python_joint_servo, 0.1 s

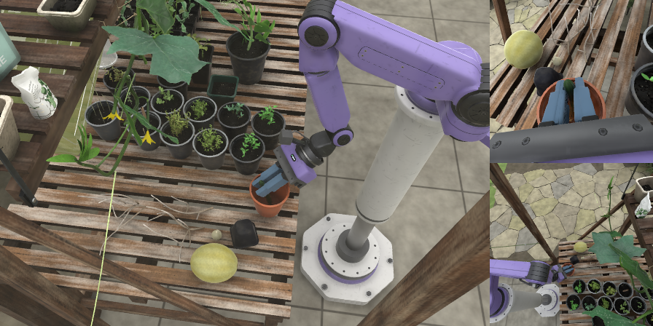R joints -50 108 72 130 146 72 -15, 366 -121 95, 78 -23 -58, -28 -96 0, 14. Camera 683 242 931, -33 -44 -84, -80 61 -1
arm.servo_j([-0.875, 1.879, 1.259, 2.273, 2.544, 1.259, -0.266])
arm.gripper.move(0.014)

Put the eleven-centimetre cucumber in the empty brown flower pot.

arm.servo_j([-0.874, 1.875, 1.258, 2.273, 2.549, 1.252, -0.267])
arm.gripper.move(0.029)
